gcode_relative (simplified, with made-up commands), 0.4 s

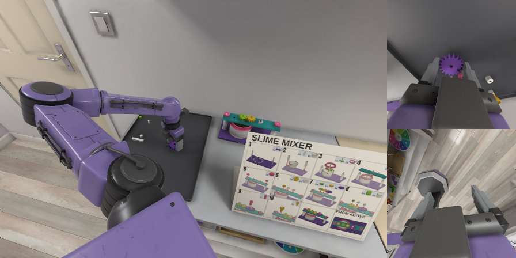R 347 -376 240, 0 0 -100, 0 -100 0, 94. L 275 522 48, 1 0 -100, -18 98 0, 58. Base. Head 58 46. Camera 92 68 647, 37 59 -72, 85 -53 0

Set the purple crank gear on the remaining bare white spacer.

T2 G91 G1 X44.6 Y-15.7 Z28.9 A-0.2 B0.2 C15.7 S45.3
